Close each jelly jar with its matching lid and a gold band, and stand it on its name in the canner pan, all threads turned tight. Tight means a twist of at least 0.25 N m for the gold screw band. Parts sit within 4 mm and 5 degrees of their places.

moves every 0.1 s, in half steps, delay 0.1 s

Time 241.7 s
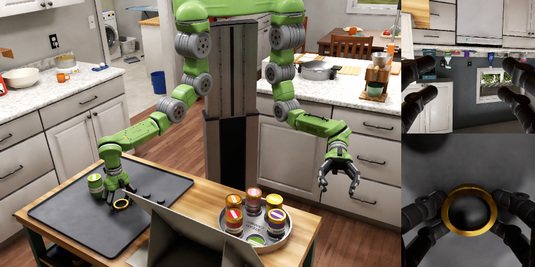C527 R412715524500600500575500566043t519472647i518531646m482530646r482473646e464641580 L607679489474534410596500472068t519542646i518458647m482458647r482542647e591663615

R500474502500492500500m500456478
R500448504500482500500t498532486i500455479m500459480r500537482
R494418506500462502500m500461481r500536483
R487400513500444500500i500456480
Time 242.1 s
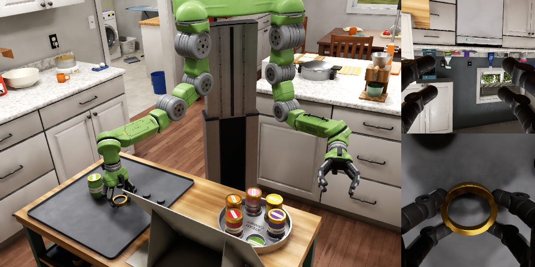C527 R412708524500600500569500572043t520472646i518531646m482527646r482476645e465639580 L607679489474534410596500472068t519542646i518458647m482458647r482542647e590663615

R471394523500434500500
R456404536500430500500
R436432549502430500500
R419460560502430498500
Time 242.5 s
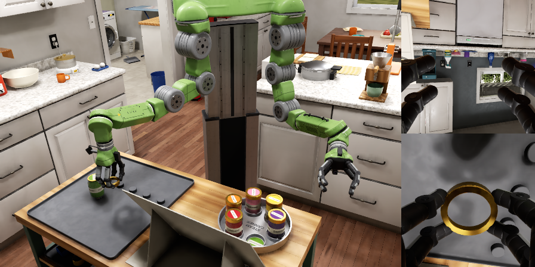C527 R404688531499600499523501597043t520472646i518531646m482527646r482476645e462628582 L607679489474534410596500472068t519542646i518458647m482458647r482542647e590663615

R411482566502432498500
R413494564500434500500
R432508553500448502500t498531487i501456480m501461482r501535484
R454514538500466502500
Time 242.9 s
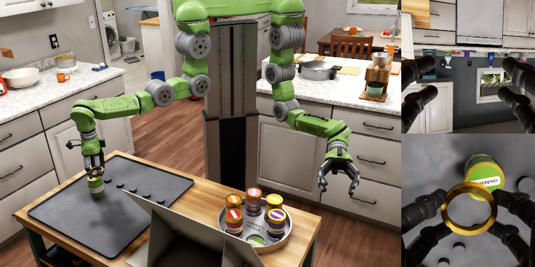C527 R386686543501600500479500598043t520472646i518531646m482527646r482476645e452623584 L607679489474534410596500472068t519542646i518458647m482458647r482542647e591663615

R479510521500482502500e486508503
Re496510500 Le500498500
hold
hold
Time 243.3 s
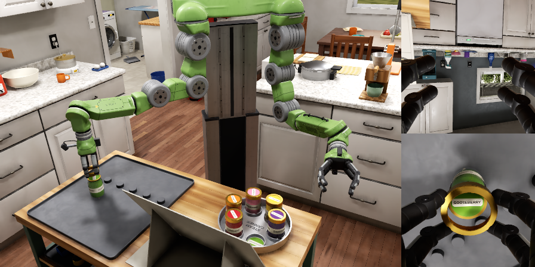C527 R384688545500600500472500596043t520472646i518531646m482527646r482476645e450624584 L607678489474534410596500472068t519542646i518458647m482458647r482542647e591663615

R506512502
R510520500i501456480m501461482r501535484
R510522500i501456480m501461482r501535484
R506516502i501456480m501461482r501535484
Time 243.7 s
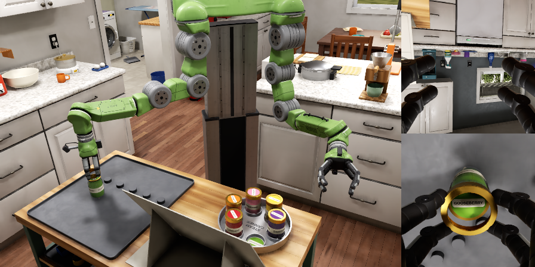C527 R385691545500600500472500596043t520472646i518531646m482527646r482476645e451625584 L607679489474534410596500472068t519542646i518458647m482458647r482542647e591663615

Ri502456480m502461482r502535484
R502502502i502456480m502461482r502535484
Ri502456480m502461482r502535484
Ri502456480m502461482r502535484
Ri502456480m502461482r502535484
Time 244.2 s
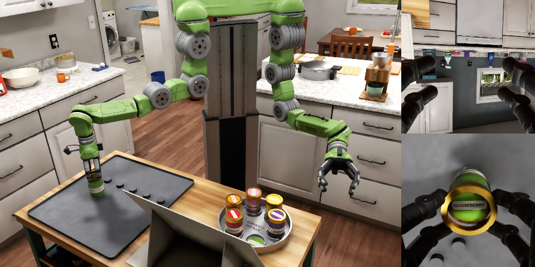C527 R385693545500600500472500596043t520472646i518531646m482527646r482476645e452627584 L607679489474534410596500472068t519542646i518458647m482458647r482542647e590663615

Ri502456480m502461482r502535484
R502500504i502456480m502461482r502535484
Ri502456480m502461482r502535484
R502502504i502456480m502461482r502535484
R500502502i502456480m502461482r502535484
R498502504i502456480m502461482r502535484
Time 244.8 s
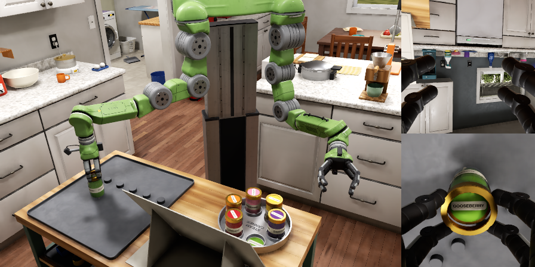C527 R385693545500600500472500596043t520472646i518531646m482527646r482476645e452627585 L607679489474534410596500472068t519542646i518458647m482458647r482542647e590663615

R500504504i502456480m502461482r502535484
R502508502i502456480m502461482r502535484
R502506502i502456480m503461482r503535485
Ri503456480m503461482r503535485
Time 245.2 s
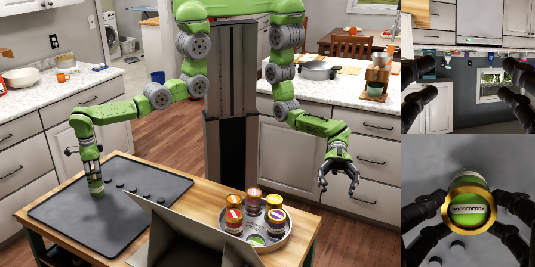C527 R385695546500600500472500596043t520472646i518531646m482527646r482476645e451627584 L607679489474534410596500472068t519542646i518458647m482458647r482542647e590663615

Ri503456480m503462482r503535484
R502498502i503456480m503462482r503535484
R502498502500504500500i503457480m503462482r503535484
R502502502500524500500i503456480m503462482r503535484
R502506502500548500500i503456480m503462482r503535484
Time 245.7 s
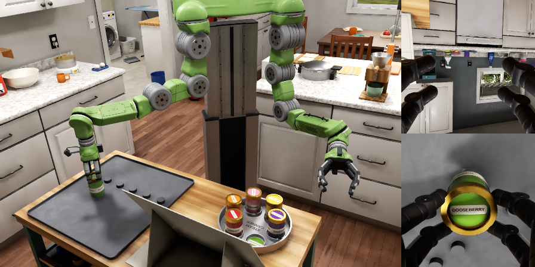C527 R384695546500600500478500598043t520472646i518531646m482527646r482475645e451628584 L607679489474534410596500472068t519542646i518458647m482458647r482542647e590663615

R502508502500578500500i503456480m503462482r503535484
R502510502500600500500i503456480m503462482r503535484
R502510502500612500500i503456480m503462482r503535484
R502510502500614498500t497532486i503456480m503462482r503535484
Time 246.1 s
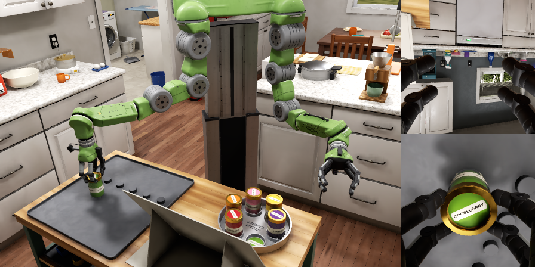C527 R384695545499600500540501592043t520472646i518531646m482527646r482475645e451631584 L607679489474534410596500472068t519542646i518458647m482458647r482542647e590663615

R502510502500614498500i503456480m503461482r503536484
R502510502500614498500i503456480m503461482r503536484
R502510502500614498500i503456479m503461481r503536483
R502510502500614498500i503456479m503461481r504536483
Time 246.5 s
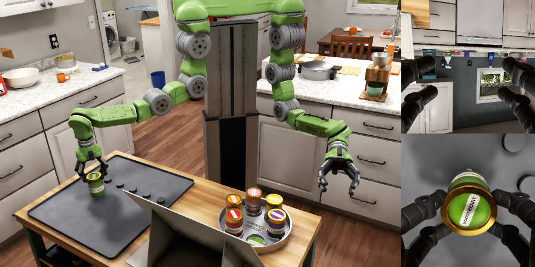C527 R384695545500600500594500535043t519472646i518531646m482527646r482475645e450634584 L607679489474534410596500472068t519542646i518458647m482458647r482542647e591663615

R504510504500614498500i503455479m503460481r504537483e500514500
R504510504500614500500t498533485i503455478m504460480r504537482e502512502
R504510504500614500500i503455478m504460480r504537482
R504510504500614498500i503455478m504460480r504537482
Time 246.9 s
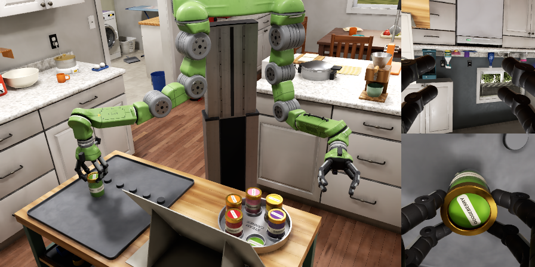C527 R383696545499600500590501457043t519472646i518530646m482526646r482475645e450636584 L607679489474534410596500472068t519542646i518458647m482458647r482542647e591663615

R504510504500614498500i504455478m504460480r504537482
R504510502500614498500i504455479m504460481r504537483
R504510502500614500500i504455479m504460481r504537483
R504510504498614500500i504455479m504460481r504537483
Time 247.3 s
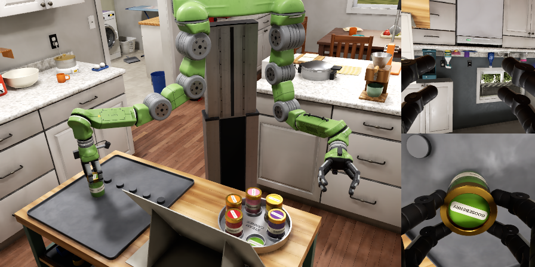C527 R383696546500600500542500409043t519472646i518530646m482526646r482475645e450639584 L607679489474534410596500472068t519542646i518458647m482458647r482542647e591663615

R504510504498614500500i504455478m504460480r504538482
R502510502500614498500i504455478m504460480r504537482
R502510502500614498500i504455479m504460481r504537483
R504510502500614500500i504455479m504460481r504537483
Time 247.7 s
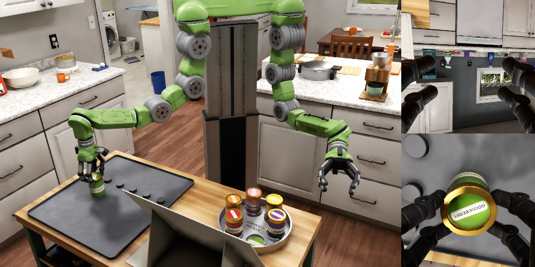C527 R384696546500600500455500411043t519472646i518530646m482526646r482475645e450642584 L607679489474534410596500472068t519542646i518458647m482458647r482542647e591663615

R504510504500614500500i504455479m504460481r504537483
R504510502500606500500i504455479m504460481r504537483e502510502
R502510502500570500500i504455478m504460480r504537482e502504502
Ri504455479m504460481r504537483
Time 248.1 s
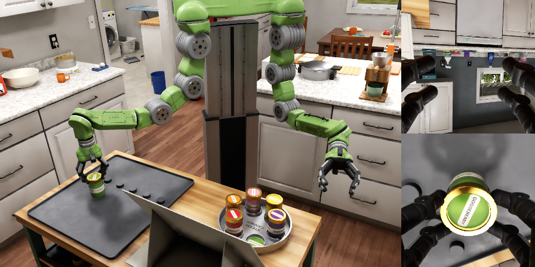C527 R384696546500600500408500460043t519472646i518530646m482526646r482475645e450644584 L607679489474534410596500472068t519542646i518458647m482458647r482542647e591663615

R500510502500506500500i504455479m504460481r504537483
Ri504455479m504460481r504537483
Ri504455478m504460480r504537482
R500504502500498498500i504455478m504460480r504537482
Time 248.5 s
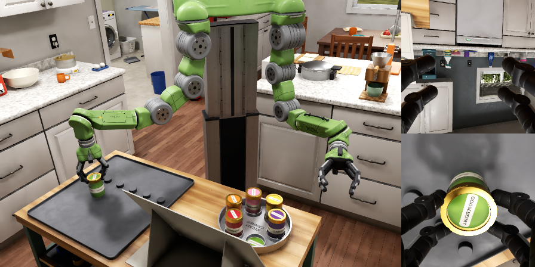C527 R384696546500600500407500462043t519472646i518530646m482526646r482475645e450644584 L607679489474534410596500472068t519542646i518458647m482458647r482542647e591663615

R502480502500490498500i504455479m504460481r504537483 L490500502500502500500
R502450500500476500500i504455478m504460480r504537482 L482500501500504500500
R510410494500440502500i504455478m504460480r504537482 L474498501500508500500
R527388489500402500500i504455478m504460480r504537482 L470498503500508500500
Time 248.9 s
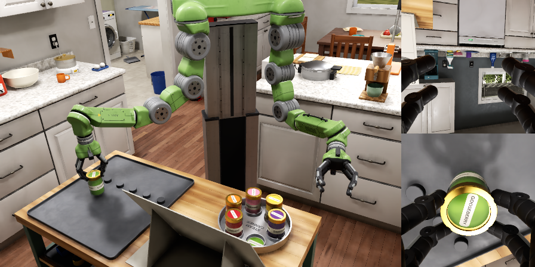C527 R384688545500600500416500445043t519472646i518531646m482526646r482475645e450640584 L603679489471535411595500469068t519542646i518458647m482458647r482542647e590663615

R553384478500382500500i504455478m504460480r504537482 L464500504500510500500
R574402467500376500500i504455478m504460480r505537482e538432496 L456500504500512502500e498502502
R592432458500376498500i504455478m504460480r505537482e526458497 L450500502500514502500e498498500
R604456451500376498500i504455478m505460480r505537482 L448500500500514500500
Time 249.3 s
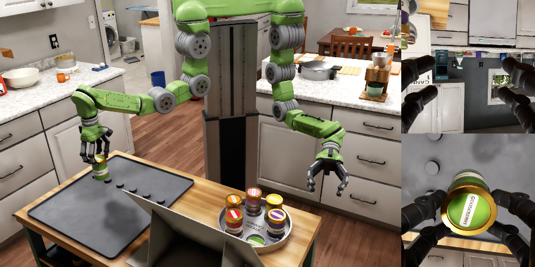C527 R398669539500600500485500401043t519472646i518531646m482526646r482475645e457630583 L594679489464534413593500462068t519542646i518458647m482458647r482542647e590663616

R609478445500376498500i504455478m505460480r505537482 L446502500500514500500
R613490445500374500500i504455478m505460480r505537482e562468505 L446500502500514500500e500502498
R615494447500374498500i505455478m505460480r505537482e554480502 L448500504500514500500
R615494447500376498500i505455478m505460480r505537482e544498496 L450498504498514500500
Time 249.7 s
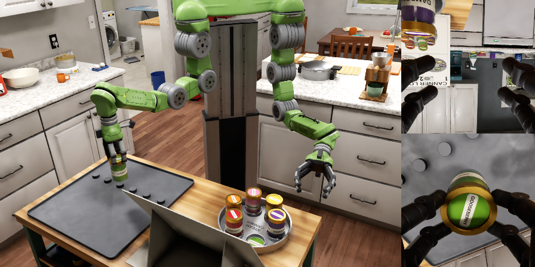C527 R420667528500600500567500426043t519472646i518531646m482526646r482475645e469626583 L583679489457535417589500454068t519542646i518458647m482458647r482542647e589663615

R613494447500378500500i505455478m505460480r505537482e536508492 L450500504500514502500
R613496445500378500500i505455478m505460480r505537482e535506490 L448500502500514502500
R613496447500378498500i505455478m505460480r505537482e533500487 L448500500500514500500
R613498447500378498500i505455478m505460480r505537482e529500483 L448500500500514500500
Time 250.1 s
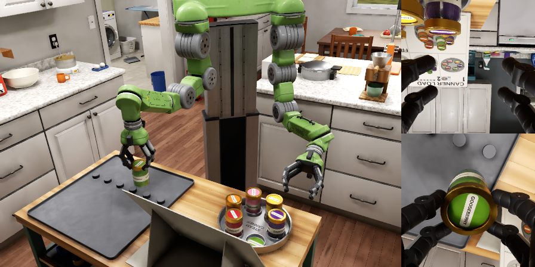C527 R443667516499600500600501503043t519472646i518531646m482526646r482475645e477628581 L572680489449535421584500445068t519542646i518458647m482458647r482542647e589664614

R613496447500378498500i505455478m505460480r505537482e529494479 L448498500500512500500
R613496447500378498500i505455478m505460480r505537482e527496473 L448500502500512500500
R613496447500378498500i505455478m505460480r505537482e515500481 L448500500498514500500e497488486
R612498449500378498500i505455478m505460480r505537482e530486467 L448502500500514500500e499492488
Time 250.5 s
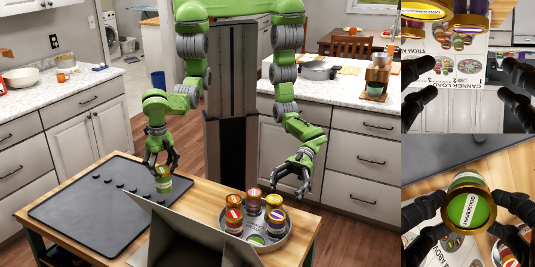C527 R465667505499600501562500578043t519472646i518531646m482526646r482475645e482627576 L560680489442535426578500438068t519542646i518458647m482458647r482542647e588664612

R611494447498378498500i505455478m505460480r505537482 L448498496500512502500
R611496447498378498500i505455478m505460480r505537482 L448500496500512500500
R611494447498378498500i505455478m505460480r505537482 L446498494500512500500
R613494447498378498500i505455478m505460480r505537482 L448498492500510500500
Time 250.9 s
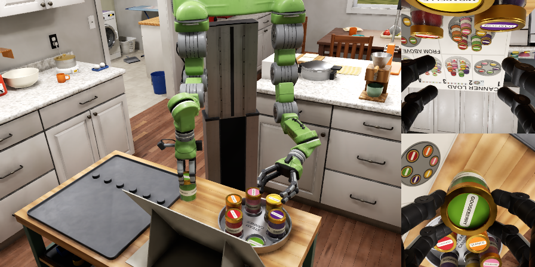C527 R485667495500600501491499600043t519472646i518531646m482526646r482475645e487623571 L551680488437535431574500433068t519542646i518458647m482458647r482542647e588663609

R613496447498378498500i505455478m505460481r505537482 L448498490500508500500
R611494447498378498500i505455478m505460481r505537482 L451498486500508500500
R611494447498378498500i505455478m505460480r505537482 L451498482500508500500
R609494447496382498500i505455478m505460480r505537482e549472444 L453500478500506500500
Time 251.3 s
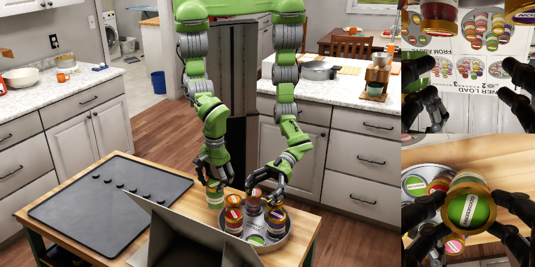C527 R508667484499600502418499558043t519472646i518531646m482526646r482475645e496617560 L540680485433535435570500428068t519542646i518458647m482458647r482542647e586662604

R592496456496400498500i505455478m505460481r505537482e544486448 L455500476500504500500e490490463
R570496467498424498500i505455478m505460481r505537482e536494458 L461498472e488486461
R537492482498458498500i505455478m505460481r506537482 L467494472e490484463
R512496495498484498500i505455478m505460480r506537482 L469498479e489490467
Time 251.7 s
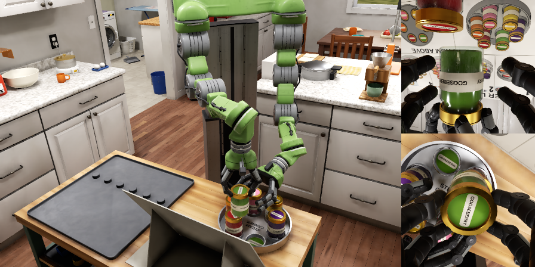C527 R526667475499600501400499495043t519472646i518531646m482526646r482475645e506613549 L530680478431535437568500426068t519542646i518458647m482458647r482542647e583659595

R498494502i505455478m506460480r506537482 L477498483e491492474
Ri505455478m506460481r506537482 L483496487e493492480
Ri505455478m506460481r506537482 L490500494e497496486
R500496502498500500500i505455478m506460481r506537482 Le498496492
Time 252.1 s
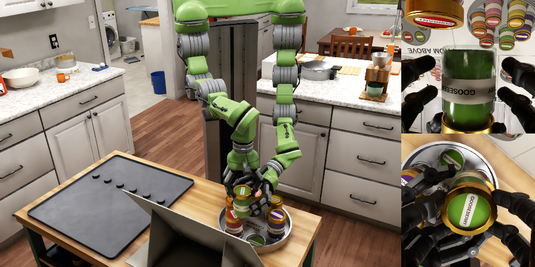C527 R525667475500600501400500494043t519472646i518531646m482526646r482475645e505613549 L526680475431535436568500426068t519542646i518458647m482458647r482542647e582658592

Ri505455478m506460481r506537482
Ri506455478m506460481r506537482
Ri506455478m506460481r506537482 L502498504
Ri506455478m506460481r506537482
R498496504i506455478m506460481r506537482 L502496504
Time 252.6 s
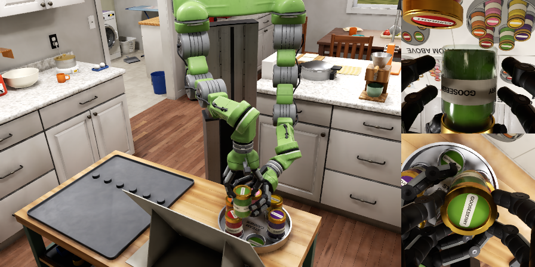C527 R526667474500600500400500494043t519472646i518531646m482526646r482475645e505613549 L526680474431535436568500427068t519542646i518458647m482458647r482542647e582658591

R498496504i506455478m506460481r506537482
Ri506455478m506460481r506537482 L504498504
Ri506455478m506460481r506537482 L502498504
Ri506455478m506460481r506537482
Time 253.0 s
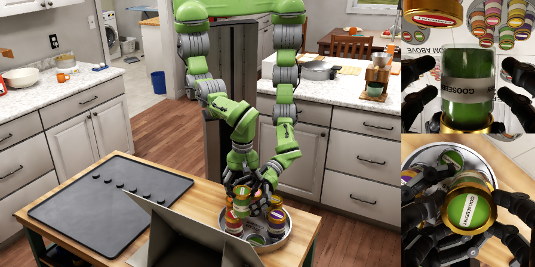C527 R525667475500600500400500494043t519472646i518531646m482526646r482475645e505613549 L527680475431535436568500427068t519542646i518458647m482458647r482542647e582658591

Ri506455478m506460481r506537482
R500496504500502500500i506455478m506460481r506537482 Lt500494500i500506500m500505500r500495500
R500496504500504500500i506455478m506460481r506537483 Lt500489500i500511500m500511500r500489500
R500496504500504500500i506455478m506460481r506537483 Lt500488500i500512500m500512500r500488500
R500496504500504500500i506455478m506460481r506537482 Lt500497499i500505499m500505499r500495499
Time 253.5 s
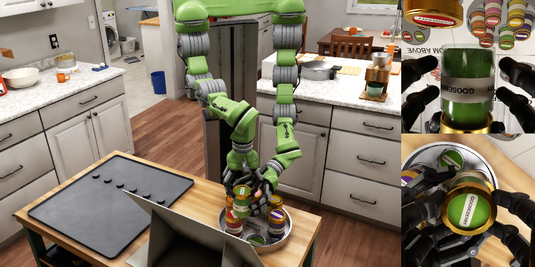C527 R525667475500600500400500495043t519472646i518531646m482526646r482475645e505613549 L527680475431535436568500427054t519535647i518465647m482464647r482536647e582658591

R500496504500512500500i506455478m506460481r506537482 Lt500488497i500519495m500519495r500482495
R500496504500526500500i506455478m506460481r506537482 Lt500475492i500536487m500536488r500466488
R500496502500548500500i506455478m506460481r506537482 Lt500468488i500545480m500544481r500456481
R502496502500572500500i506455478m506460481r506538482 Li500544481
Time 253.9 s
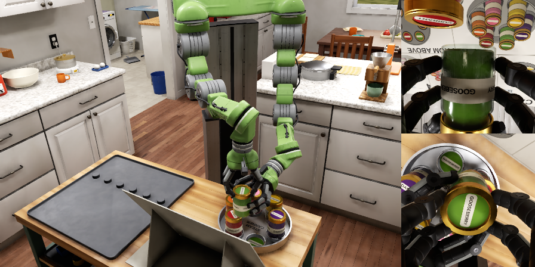C527 R525667475500600500400500504043t519472646i518530646m482526646r482475645e505614549 L527680475431535437568500426050t519533646i518467646m482466646r482533646e582658591

R502496502500592500500i506455478m506460481r506538482
R502498502500606500500i506455478m506460481r506537482 Lr500458482
R502498502500614502500i506455478m506460481r507537482 Lt500470489
R502496502500618502500i506455478m506460481r507537482
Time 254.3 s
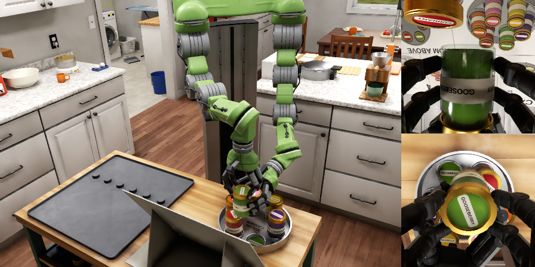C527 R526667474500600500427500568043t519472646i518530646m482526646r482475645e506618548 L527680475431535437568500426049t519532646i518467646m482467646r482532646e582658591

R502496502500618500500i506455478m507460481r507537482
R500498502500618500500i506455478m507460481r507537482
R500498500500618500500i506455478m507460481r507537482
R500496500500618500500i506455478m507460481r507538482
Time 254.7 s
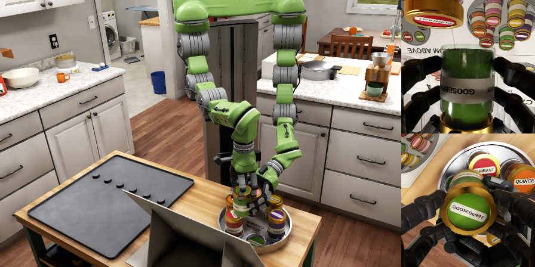C527 R526667474500600500501500600043t519472646i518530646m482526646r482475645e506622547 L527680475431535437568500426049t519532646i518467646m482467646r482532646e582658591

R500496502500618500500i506455478m507460481r507537482
R498498502500618500500i506455478m507460481r507537482
R498498502502616500500i507455478m507460481r507537482
R498498502502616500500i507455477m507460480r507537482
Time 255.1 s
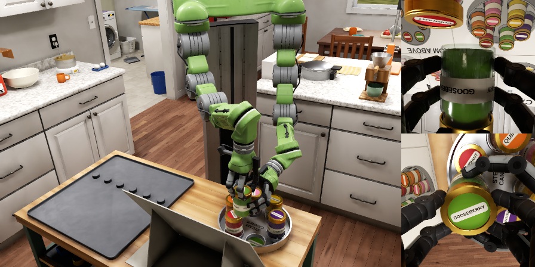C527 R526667473500600499568501574043t519472646i518531646m482526646r482475645e506625546 L527680475431535436568500426049t519532646i518467646m482467646r482532646e582658591

R498496502500618500500i507455477m507460480r507537482
R498496504500618500500i507455477m507460480r507537482
R498496504500612498500i507455478m507460481r507537482
R498498504500604498500i507455478m507460481r507537482
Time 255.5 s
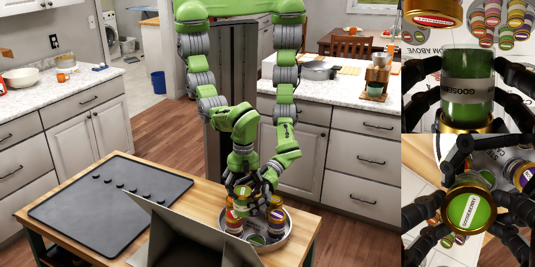C527 R525667473500600500599500489043t519472646i518530646m482526646r482475645e506629545 L527680475431535436568500426049t519532646i518467646m482467646r482532646e582658591

R498496504500590500500i507455477m507460480r507537482e500500498 Le500500496
R500496504500574500500i507455477m507460480r507537482
R500496504500556500500i507455477m507460480r507537482e500494500 Le500502498
R500496504500544500500t498534486i507455478m507460481r507537483
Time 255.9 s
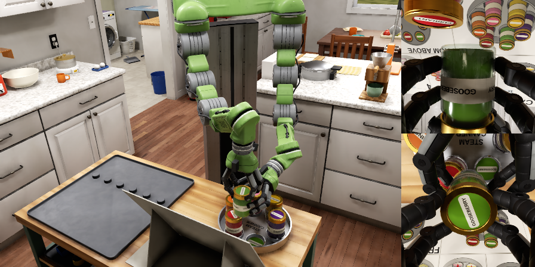C527 R525667473500600500577500436044t519471646i518531646m482526646r482476645e506629545 L527680475430535437567500426049t519533646i518468645m482468645r482533646e582658591

R500496504500530498500i507455478m507461481r507537483 Li500541484m500541484r500456481
R500496504500496500500i507455478m507461481r507536483 L500498502500500500500
Ri507455478m507461481r507536483
R500496504i507454477m507461481r507536482
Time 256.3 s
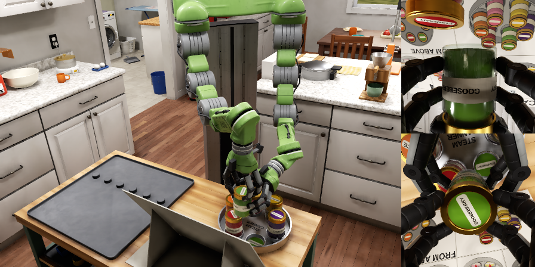C527 R525667473499600500573501431044t519471646i518531646m482526646r482476645e506628545 L527680475429535439565500424048t519533646i518469645m482468645r482534647e582658590

Ri507454478m507461482r507536483 L500498504
Ri507454478m507461482r507536483
Ri507454478m507462482r507536483 Lt499474492i500534489m500533489r500463486
Ri507454478m507462482r507536483 Lt500490498i500514498m500514498r500485497
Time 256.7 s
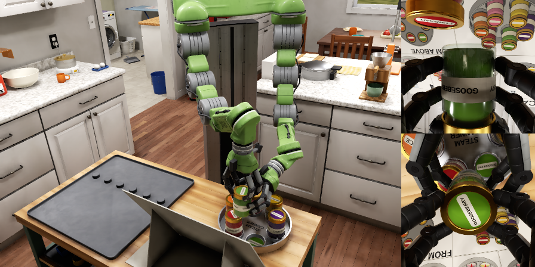C527 R525667473499600500572501431044t519471646i518531646m482526646r482476645e506628545 L526680475429535439565500424049t519533646i518468645m482468645r482534647e582658590

R500496504500502498500i507454478m507462482r507536483 L500498502498498502500t500501500i500500501m500500501r500501500
Ri507454478m507462482r507536483 Lt500501500i500499500m500499500r500501500
R500494504i507454478m507462482r507536483 Lt500501500i500499500m500499500r500501500
Ri507454478m507462482r507536483 L500496502t500501500i500498500m500499500r500501500
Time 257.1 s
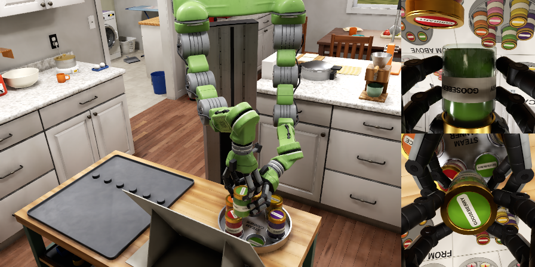C527 R525667473500600500572501431044t519471646i518531646m482526646r482476645e506629545 L527680475429534438566500425053t519535646i518466646m482466646r482536647e582658591

Ri507454478m507462482r507536483 L504496506t500504500i500495500m500496500r500505500
Ri507454478m507462482r507536483 L523498523t500507500i500492500m500492500r500507499
R504494502i507454477m507462481r507536483 L548500542500498500500r500505499
R522490495498498500500i507454477m507462481r507536483 L574500555500496500500t499503501i500496501m500496501
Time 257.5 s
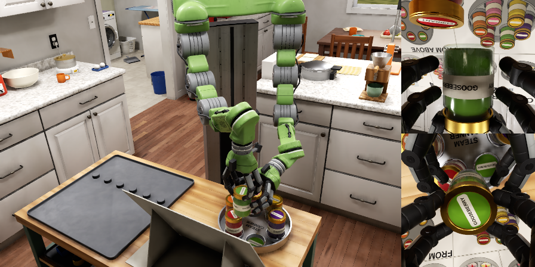C527 R525667473500600501572501430044t519471646i518531646m482526646r482476645e506628544 L531680479430534438566500425066t519542646i518460646m482459646r482542647e584660595

R543488486498492500500i507454478m507462482r507536483 L590498556500492500500t499500500
R553520480500488500500i507454478m507462482r507536483 L604498547500486500500
R553558480500484500500i507454478m507462482r507536483 L609498533500482502500
R535580488500486500500i507454477m507462481r507536483 L611498519500478502500
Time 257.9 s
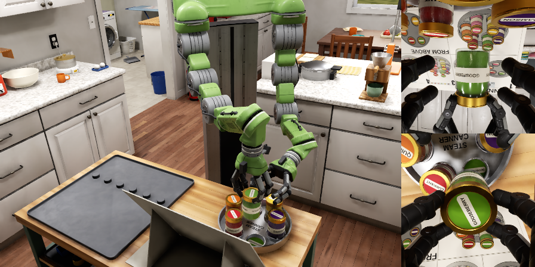C527 R533670470500600501576501435044t519471646i518531646m482526646r482476645e510626541 L548680487435535433572500430068t518542646i518458647m482458647r482542646e587662605

R514570495498490498500i507454477m507462481r507536483 L610498511500476500500
R500542502i507454478m507462482r507536483 L610496509500474500500
R498514504i507454478m507462482r507536483 L610494507498472500500
Ri507454478m507462482r507536483 L612496507498470500500
